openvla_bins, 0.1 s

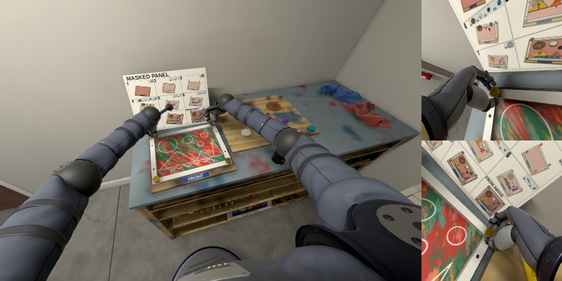R 4 -98 855, 1 66 75, -49 -66 58, 18, tips 17 31 124, 23 63 125, 6 65 124, -10 40 64, -21 39 57. L -301 -29 793, 0 65 76, 76 50 -43, 25, tips 15 -27 124, 24 -69 125, 6 -65 126, -10 -41 66, -21 -39 60. Base. Head -17 49. Camera 1499, 0 -66 -75

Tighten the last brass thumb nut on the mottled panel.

128 128 128 128 127 128 5 128 128 128 128 128 128 128 128 128 128 128 127 129 128 127 128 128 128 129 128 127 0 129 119 125 127 133 127 128 133 126 128 128 126 128 128 127 128 128 128 128 128
